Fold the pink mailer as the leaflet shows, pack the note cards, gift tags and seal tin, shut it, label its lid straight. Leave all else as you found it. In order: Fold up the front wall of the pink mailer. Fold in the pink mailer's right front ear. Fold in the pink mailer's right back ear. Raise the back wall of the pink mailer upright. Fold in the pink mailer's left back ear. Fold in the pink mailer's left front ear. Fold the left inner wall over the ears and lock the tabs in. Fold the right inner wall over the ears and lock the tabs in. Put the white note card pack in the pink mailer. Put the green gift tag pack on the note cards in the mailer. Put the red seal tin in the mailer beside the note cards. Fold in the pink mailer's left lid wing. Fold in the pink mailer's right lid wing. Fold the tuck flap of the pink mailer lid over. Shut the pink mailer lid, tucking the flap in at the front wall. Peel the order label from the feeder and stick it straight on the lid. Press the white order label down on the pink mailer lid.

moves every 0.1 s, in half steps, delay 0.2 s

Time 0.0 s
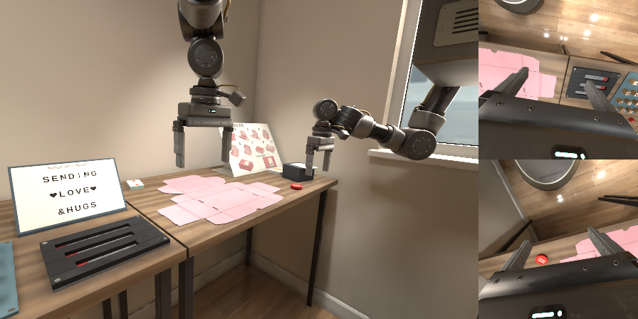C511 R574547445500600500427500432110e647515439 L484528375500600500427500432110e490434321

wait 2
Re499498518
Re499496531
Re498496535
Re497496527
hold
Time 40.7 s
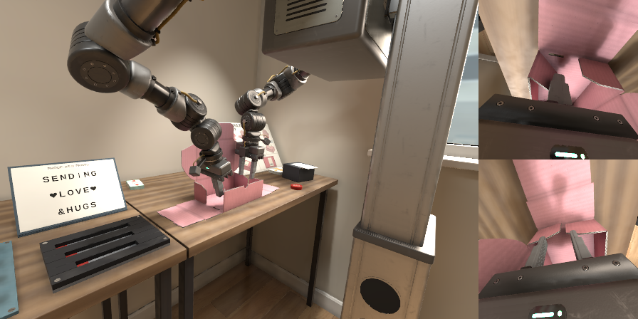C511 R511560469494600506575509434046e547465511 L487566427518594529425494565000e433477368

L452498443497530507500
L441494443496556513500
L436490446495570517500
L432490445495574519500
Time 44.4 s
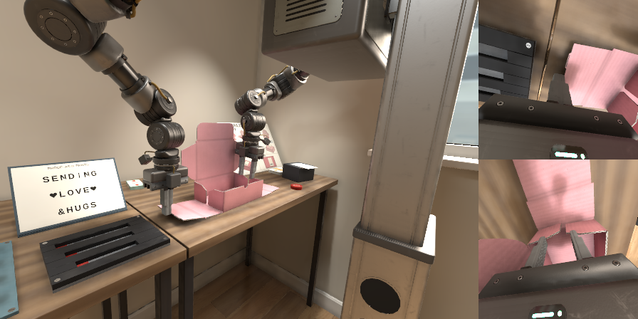C511 R511560469494600506575509434046e547465511 L455570398500600500565500576000e423460363

L518468523510500490500
L523478528518500485500
L526488534523500480500
L531496537526500475500e493508448
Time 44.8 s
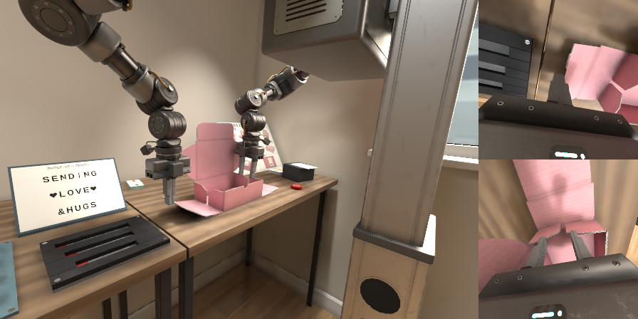C511 R511560469494600506575509434046e547465511 L456563400502600503565497576000e421456362

L531500539528500475500e497516450
L533506541528500475500e502524451
L529510538526500477500e505528457
L516530522518500485500
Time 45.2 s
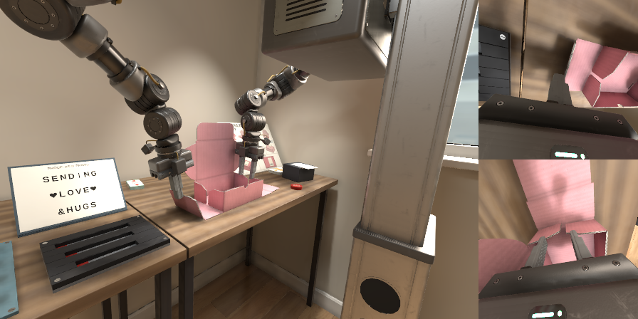C511 R511560469494600506575509434046e547465511 L462561406516597519562475574000e420457353

L501552506
L495566497495500505500
L495564497486500513500
L501546504480500516500
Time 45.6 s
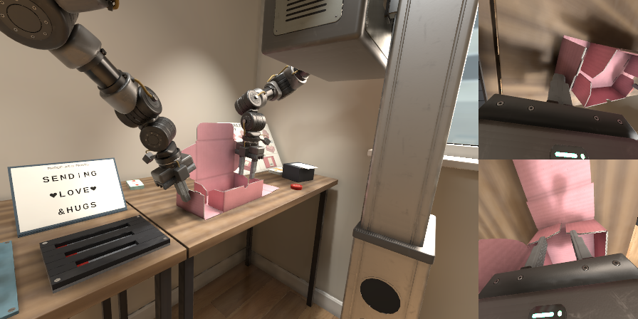C511 R511560469494600506575509434046e547465511 L465566411526591531559460570000e421464348

L506522509480500516500
L508506513488500512500
L511502514495500505500
L508496511503500495500
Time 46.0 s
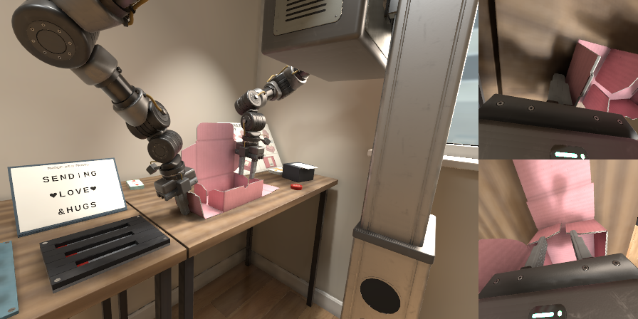C511 R511560469494600506575509434046e547465511 L465575410518596521562472574000e425468357

L508490513512500490500
L509482515522498488500
R504518499 L507476519531496489500
L505476517535494490500
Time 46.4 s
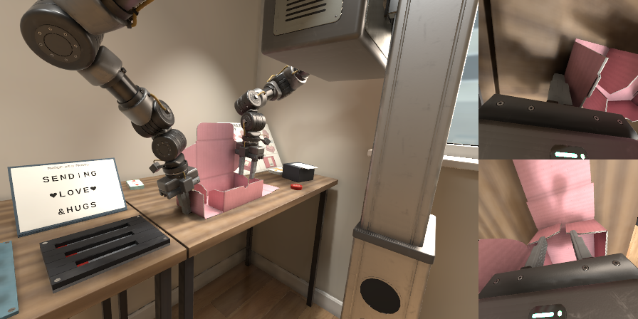C511 R511560469494600506575509434046e547465511 L466574411518596522562472573000e425468357

L501478516539492489520
L501476518541490489500e505514424
L504476524539488489540
L514478534537484494537
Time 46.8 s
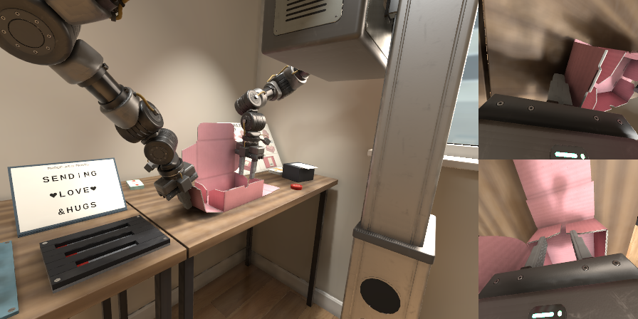C511 R511560469494600506575509434046e547465511 L466570413523588542557452567000e424470342

L520482543536482498528
L519472541531482503500
L512462534523482506500
L506468521513488504500
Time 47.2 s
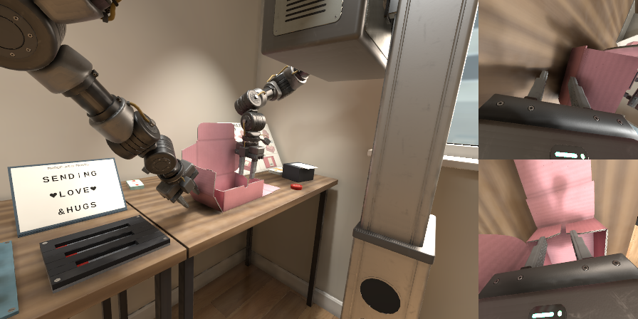C511 R511560469494600506575509434046e547465511 L468566418522573565548434557047e427475332

hold
hold
hold
L484506491498502502503
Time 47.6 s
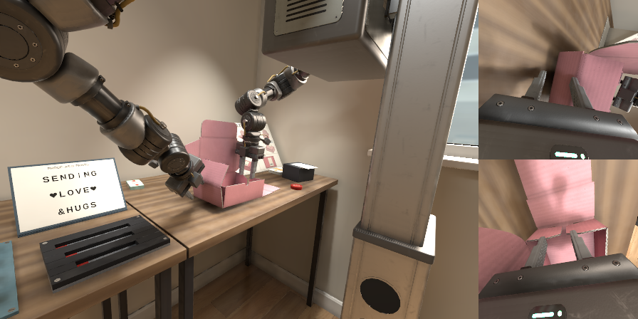C511 R512560469494600506575509434046e547465511 L470560423514566574546429554047e430478329

L468508477
L458510467495502505500
L461506464493502505504
L473486470493502505500
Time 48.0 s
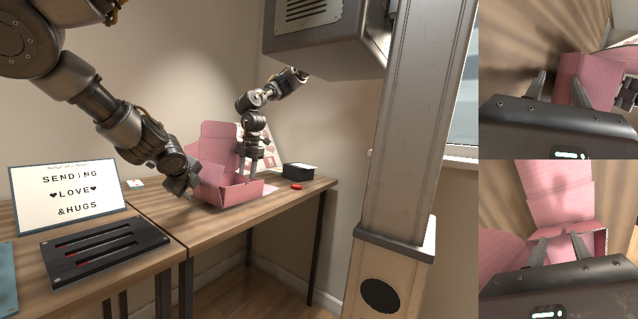C511 R511560469494600506575509434046e547465511 L468561421514566574547430554050e429477327

L485464484494500503506e483464485
L501456504496500503500e484468499
L516460520496500503500
L531476539
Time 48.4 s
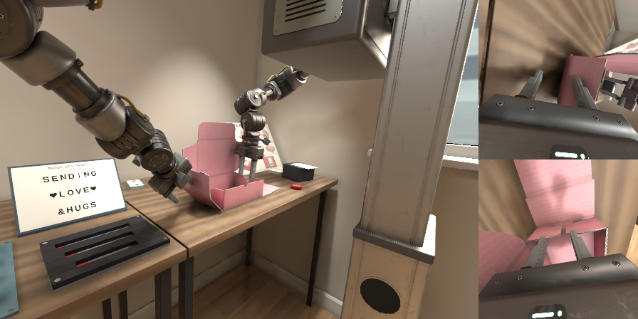C511 R511560468494600506575509434046e547465511 L462558414512570571550434556060e427471323

L542488554
L551502560
L550510556
L533510539
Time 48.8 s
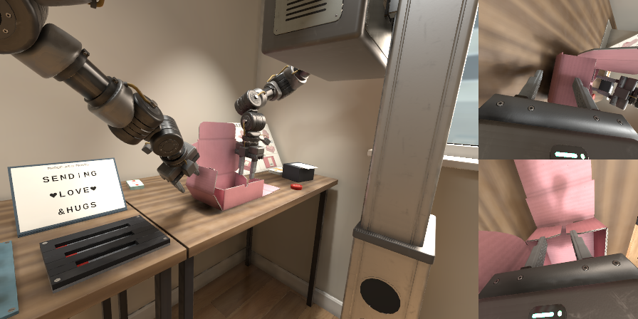C511 R511560469493600506575509434046e547465511 L467553421512571570551435557060e426471328

L515504518
hold
hold
L498502502
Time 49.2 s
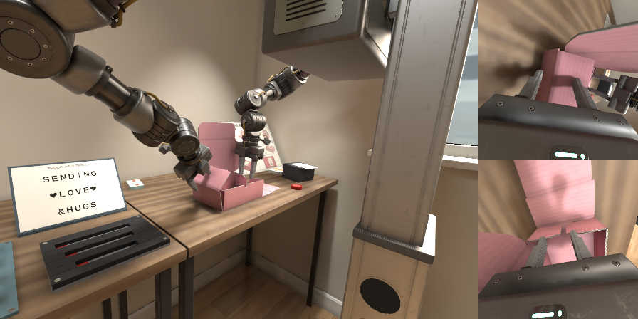C511 R511560469493600506575509434046e547465511 L474554428511571570551435557060e428476336

hold
hold
L516510522486500511500
L528518536475500521493e505506597
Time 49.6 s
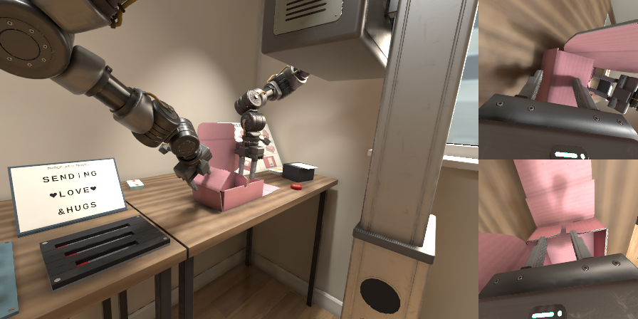C511 R511560469493600506575509434046e547465511 L474554428512571570550435557060e428476336

L528518536474500525500e508504606
L514520520477500522500
L506518509479500518500
L503522506479500518500
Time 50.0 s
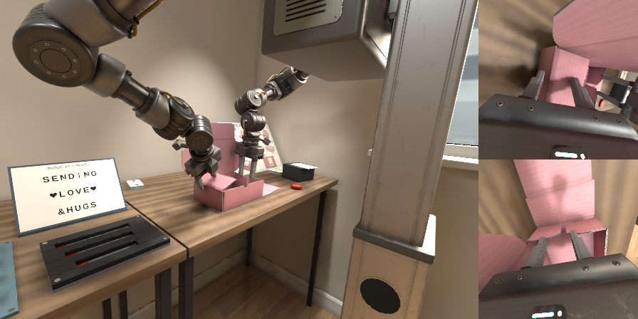C511 R511560469493600506575509434046e547465511 L478557433502580559557450565053e428477349

L503528506475500521500
L503534506470500526493
L500532502468500528500
L495530497468500528492
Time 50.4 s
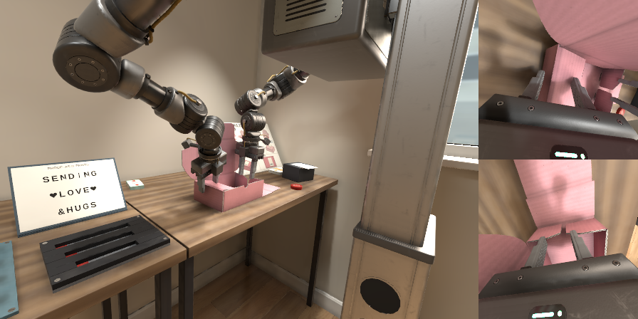C511 R511560469494600506575509434046e547465511 L479561434491588547563469571047e432477363

L493538493472498525500
L493548495477498520490
L493540493484500513500
L493524495492500503490
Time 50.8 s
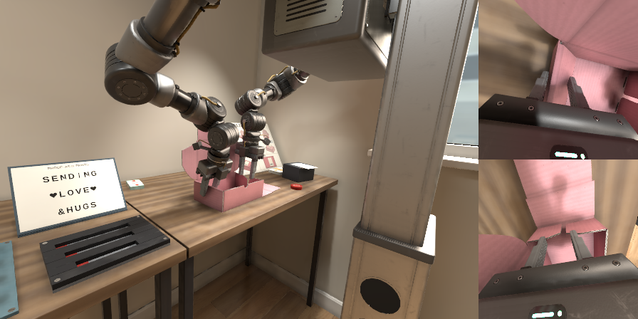C511 R511560469493600506575509434046e547465511 L478567433475592529566494575032e442482379

L490506492498500500500
L488504490500500500490
L488502492501500506490
L487500494504500511490
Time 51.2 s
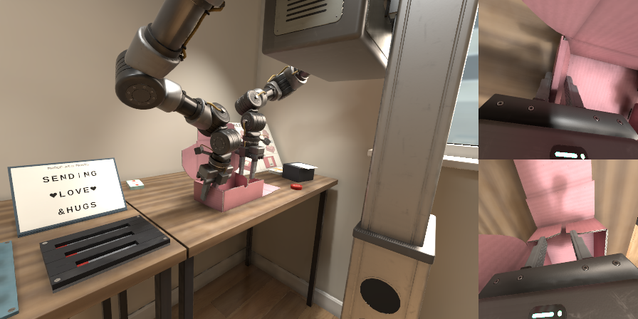C511 R511560469493600506575509434046e547465511 L477570432473593526566498575024e446484382

L487498498506500513490
L488498500506500513491
L490498502506500513492
L492502503506498511500
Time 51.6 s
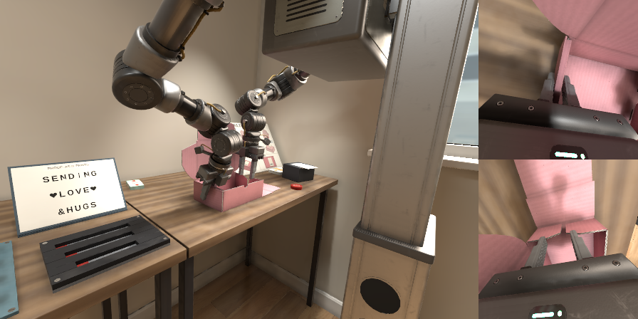C511 R511560469493600506575509434046e547465511 L476570432468590530566499575015e445484381

L495510505
L497520505
L496526503500500502500
L496528503
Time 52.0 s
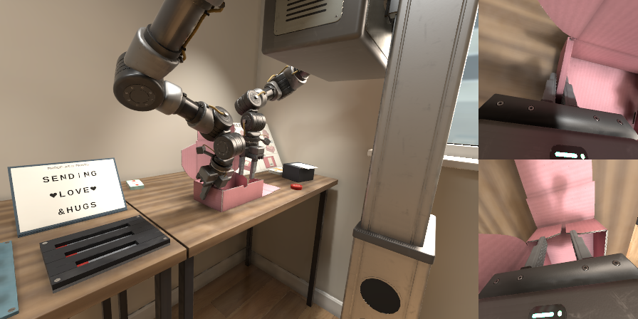C511 R511560469493600506575509434046e547465511 L475570432463587533566500575010e446485381

L498526502500500500503
L496524503500498500497
L496522503502498502497
L494520503503498506500
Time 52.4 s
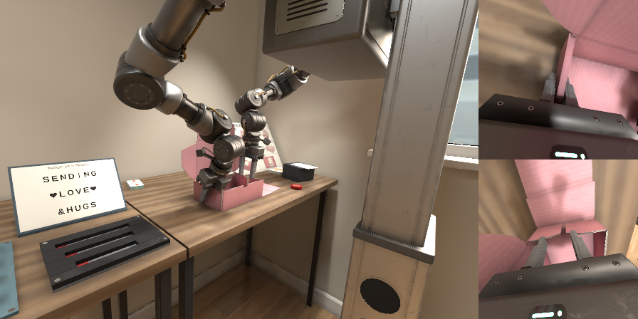C511 R511560469493600506575509434046e547465511 L476572432464588532567500575013e446484382

L495518505505498507497
hold
hold
hold
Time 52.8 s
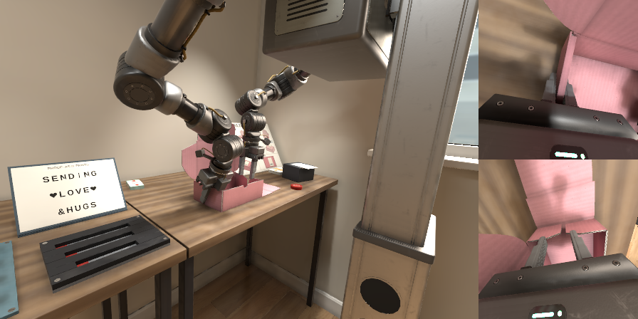C511 R511560469493600506575509434046e547465511 L476573432465589531566500575010e446484382

L495518505505498507495
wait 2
R499514496
R497510492 L495516505507498507504
R494502489 L495508505
R494492491 L495500505
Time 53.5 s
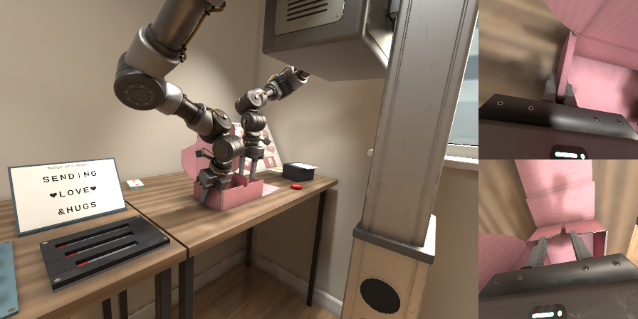C511 R511560469493600506575509434046e547465511 L476573431465589531566500575009e446484382

R497478494 L495498505505498507500
R505466503500498500460 L495498507
R524472520500484500460e519470525 L496502525
R543486537500470498460 L494502548
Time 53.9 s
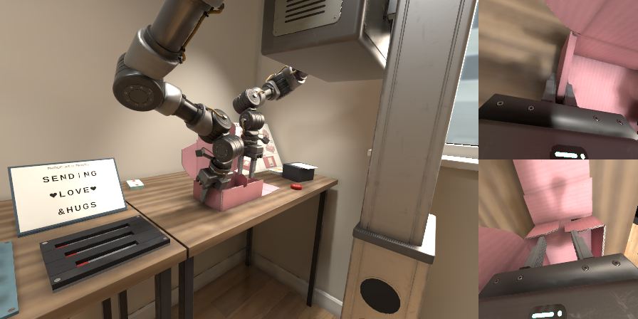C511 R510558467494600505575508434049e545465510 L475572432464588532566500575009e446485381

R548500555499462496500 L491504565502502502500
R542508566497462496466 L492504568
R534510569500460498500 L491504565502502502500e516480544
R530510570500460498500 L491504565
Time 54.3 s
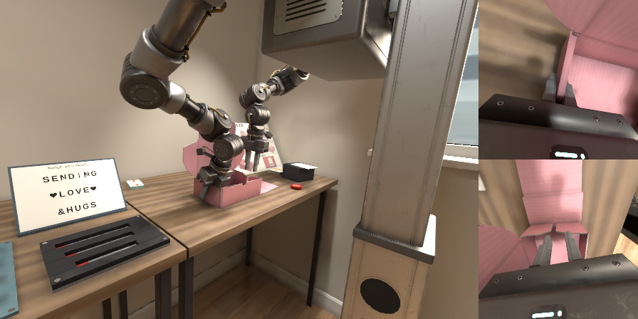C511 R517554473495600505585507448019e552460516 L474572439463587533567500574009e448483386

R530508568500460498500 L491504565502502502500
R530510570500460498500 L489504565
R530512570500460498500 L489504565502502502500
R530512570500460498500e542478517 L492504560
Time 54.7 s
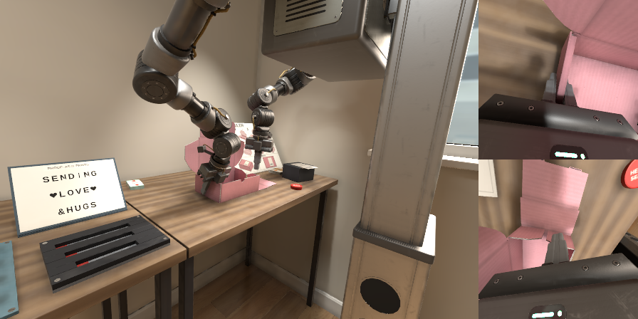C511 R523555487495600503596505472000e564456523 L473572452464587533568500573009e451479394

R530510568500460498500e542476517 L495510539
R530508568500460498500 L497516519502500502500
R530510566500460498500 L497516505
R528510566500460498500 L497514505
